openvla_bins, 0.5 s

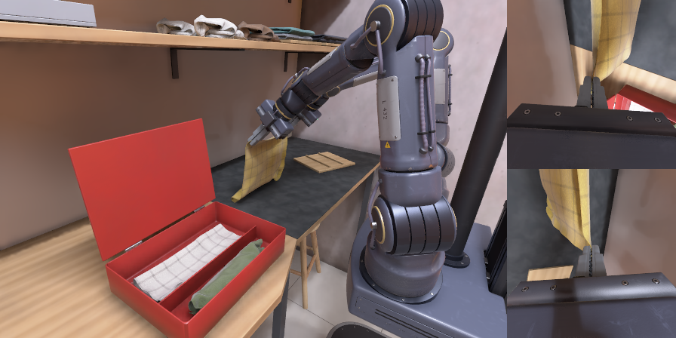R 129 -157 1052, -48 50 72, -67 -74 6, 2. L -1 -87 872, -65 58 49, 53 81 -25, 2. Base. Camera 471, 2 -93 -38

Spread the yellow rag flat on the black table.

154 162 123 122 132 121 0 153 162 123 123 128 120 1 128 128 128
